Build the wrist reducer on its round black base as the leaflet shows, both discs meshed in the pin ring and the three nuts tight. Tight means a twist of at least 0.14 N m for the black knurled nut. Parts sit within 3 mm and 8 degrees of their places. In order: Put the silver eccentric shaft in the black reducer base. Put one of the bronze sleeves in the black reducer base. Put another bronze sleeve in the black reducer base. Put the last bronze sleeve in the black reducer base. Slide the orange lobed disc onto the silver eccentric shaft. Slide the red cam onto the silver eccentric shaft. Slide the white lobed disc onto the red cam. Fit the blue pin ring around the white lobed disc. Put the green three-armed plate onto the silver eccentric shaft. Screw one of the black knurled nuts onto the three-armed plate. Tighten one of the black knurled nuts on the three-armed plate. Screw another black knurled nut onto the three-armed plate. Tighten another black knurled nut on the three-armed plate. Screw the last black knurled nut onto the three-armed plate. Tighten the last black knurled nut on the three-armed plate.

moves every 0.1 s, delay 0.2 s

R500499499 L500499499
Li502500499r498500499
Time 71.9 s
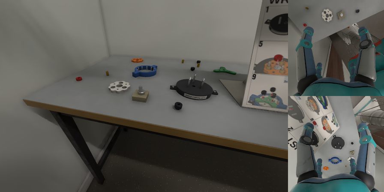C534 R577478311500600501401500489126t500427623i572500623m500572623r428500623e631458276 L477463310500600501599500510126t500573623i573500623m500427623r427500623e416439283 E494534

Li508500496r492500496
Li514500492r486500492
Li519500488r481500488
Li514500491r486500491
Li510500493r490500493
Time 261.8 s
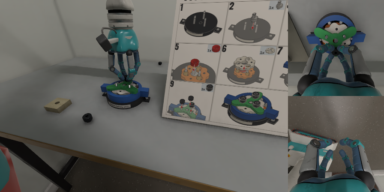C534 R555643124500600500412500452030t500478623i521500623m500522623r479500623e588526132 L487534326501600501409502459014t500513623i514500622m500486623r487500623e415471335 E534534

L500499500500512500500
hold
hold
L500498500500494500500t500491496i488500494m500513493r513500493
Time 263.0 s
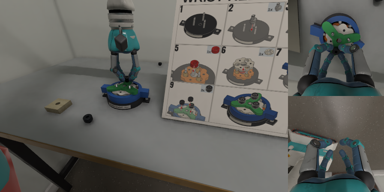C534 R555644124500600500412500452030t500478623i521500623m500522623r479500623e588526132 L487534326500600501448501415022t500518623i518500623m500482623r483500623e415471335 E534534

L500499500500442500500t500501500
L500498500500442500500t500501500r499500500
L500498500500442500500
L499500499500443500500
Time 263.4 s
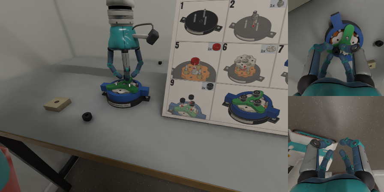C534 R554642124500600500412500452030t500478623i521500623m500522623r479500623e588525132 L487532326501600501533500406026t500519623i519500623m500480623r480500623e415470335 E534534

L500499499500443500500i501500500
L500499500500442500500
L499499500500441500500
L499499500500442500500
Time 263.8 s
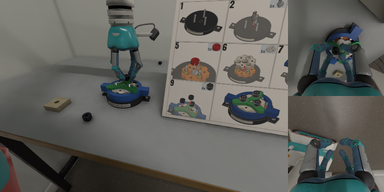C534 R555643124500600500412500452030t500478623i521500623m500522623r479500623e589525132 L487532326501600500594499465027t500520623i520500623m500480623r480500623e415472335 E534534

L500499500501443500500e500499500
L501499500501442500500
L501499499500442500500
L500499499500442500500
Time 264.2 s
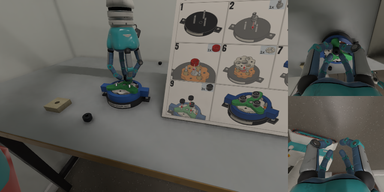C534 R555643124500600500412500452030t500478623i521500623m500522623r479500623e588526132 L487533327501600501587499550027t500520623i520500623m500480623r480500623e415473335 E534534

L499499500500442500500
L499499500500442500500
L500499500500443500500
L500500499500442500500e500501500
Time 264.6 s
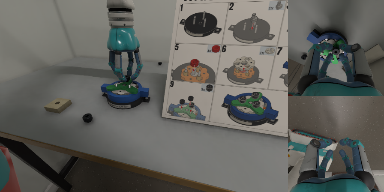C534 R555643124500600500412500452030t500478623i521500623m500522623r479500623e588526132 L487534326501600501516499599027t500520623i520500623m500480623r480500623e415475335 E534534

L500501499500442500500
L500500500500442500500
L500501500500446500500
L500500500501466500500
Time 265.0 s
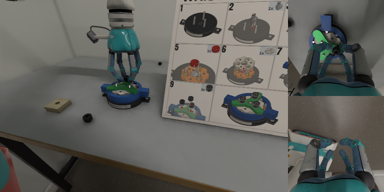C534 R555643124500600500412500452030t500478623i521500623m500522623r479500623e588526132 L487534326501600500435500576027t500520623i520500623m500480623r480500623e415476335 E534534

hold
hold
hold
Lt500495500i496500500m500505500r505500500
